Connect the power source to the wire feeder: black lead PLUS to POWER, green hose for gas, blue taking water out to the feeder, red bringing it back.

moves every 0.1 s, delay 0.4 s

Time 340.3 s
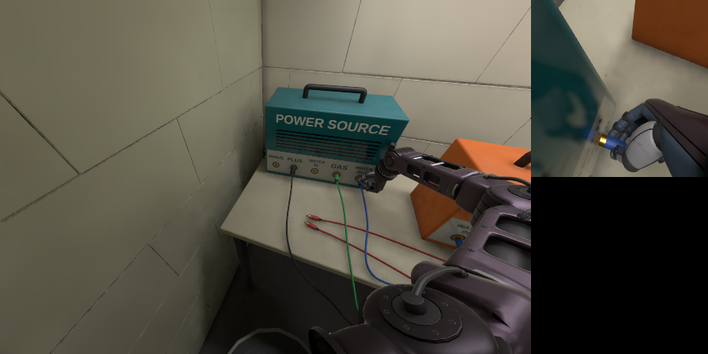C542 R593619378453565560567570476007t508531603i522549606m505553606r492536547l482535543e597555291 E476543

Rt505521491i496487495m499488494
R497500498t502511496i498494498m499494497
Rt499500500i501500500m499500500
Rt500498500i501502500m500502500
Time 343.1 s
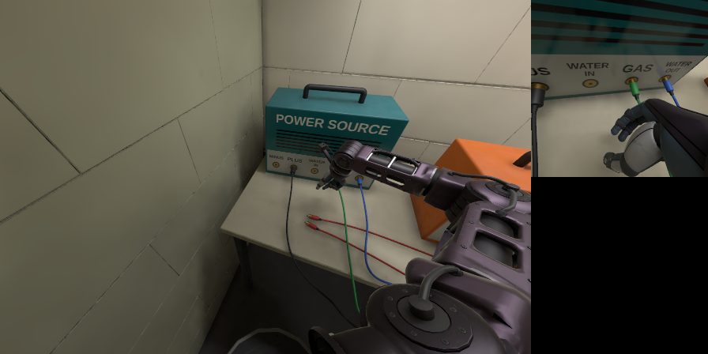C542 R546614365452588500572539558023t512522604i520557605m505557605r492534556l483533550e593559297 E476543

R450500491509471494500
R450501490509471494500
R451501490510471495500
R453500490510472497500
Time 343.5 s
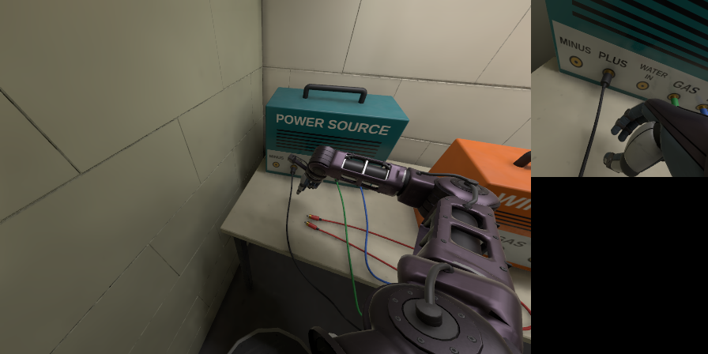C542 R527614362466594491545525586023t512522604i520557605m505557605r492534556l483533550e587563304 E476543

R459500491509476498500
R468500493507482499500
R478500495505487499500
R487500497503492500500
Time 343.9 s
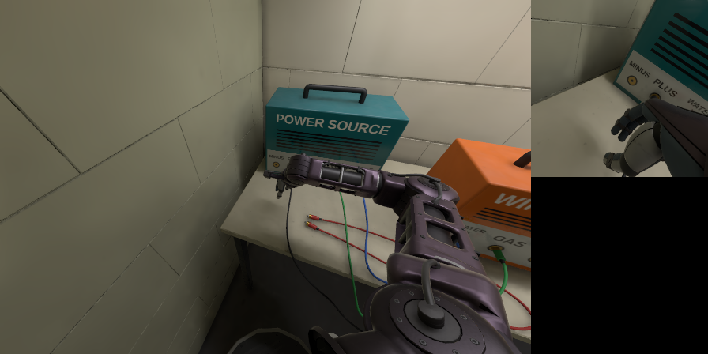C542 R507615358478597492507510599023t512522604i520557605m505557605r492534556l483533550e578568310 E476543

hold
hold
hold
hold
